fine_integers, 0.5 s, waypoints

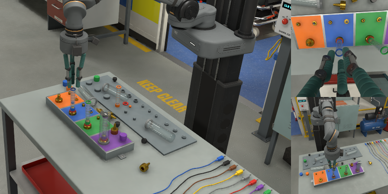R 681 94 172, 0 0 -100, -75 66 0, 21. Base. Camera 1232 1496 990, -46 -74 -50, -87 48 9
68090,9382,17176,-12953,28620,-10,2084,0,0,0

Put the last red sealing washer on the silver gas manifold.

49649,7718,16285,-19780,24497,106,4186,-3,6,2
